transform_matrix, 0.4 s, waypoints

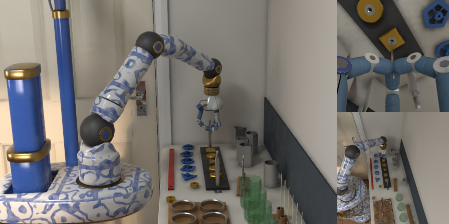R 450 355 106, -3 1 -100, -46 89 2, 0, tips 0 -8 132, 7 4 133, -7 3 132. Base. Camera 326 -1633 720, -2 97 -26, 100 1 -3
matrix: -0.889 -0.456 -0.026 0.450 -0.457 0.889 0.014 0.355 0.017 0.024 -1.000 0.106; gripper: 0.000; thumb: 0.000 -0.008 0.132; index: 0.007 0.004 0.133; middle: -0.007 0.003 0.132
base: 0.000 0.000 0.000

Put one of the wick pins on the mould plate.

matrix: -0.889 -0.457 -0.025 0.450 -0.457 0.889 0.015 0.356 0.016 0.025 -1.000 0.088; thumb: 0.000 -0.005 0.130; index: -0.001 0.000 0.127; middle: 0.002 0.002 0.127
